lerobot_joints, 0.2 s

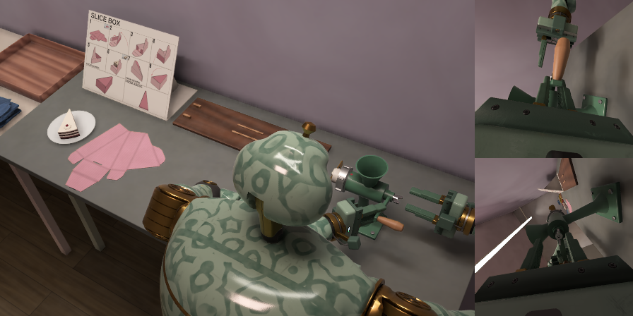R joints 45 30 -42 62 -69 90 -21, 522 -117 1020, -2 100 0, -21 0 -98, 46. L joints 45 24 -84 118 -13 -68 11, 443 -60 1024, 83 -53 -16, -19 1 -98, 16. Torso joints 390. Base. Camera -385 -302 2119, 54 44 -72, 55 -83 -9
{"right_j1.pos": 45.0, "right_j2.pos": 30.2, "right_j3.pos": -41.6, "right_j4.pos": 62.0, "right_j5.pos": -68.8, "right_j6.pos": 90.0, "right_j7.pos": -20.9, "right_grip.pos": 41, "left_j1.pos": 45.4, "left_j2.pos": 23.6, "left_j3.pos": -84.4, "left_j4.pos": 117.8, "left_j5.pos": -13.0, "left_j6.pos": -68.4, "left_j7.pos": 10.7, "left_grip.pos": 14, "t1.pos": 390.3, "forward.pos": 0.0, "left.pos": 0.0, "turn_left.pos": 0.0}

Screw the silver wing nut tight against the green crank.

{"right_j1.pos": 43.6, "right_j2.pos": 29.9, "right_j3.pos": -41.9, "right_j4.pos": 62.9, "right_j5.pos": -68.8, "right_j6.pos": 89.4, "right_j7.pos": -21.4, "right_grip.pos": 27, "left_j1.pos": 45.5, "left_j2.pos": 23.9, "left_j3.pos": -84.4, "left_j4.pos": 117.9, "left_j5.pos": -13.1, "left_j6.pos": -68.2, "left_j7.pos": 10.8, "left_grip.pos": 0, "t1.pos": 390.4, "forward.pos": 0.0, "left.pos": 0.0, "turn_left.pos": 0.0}
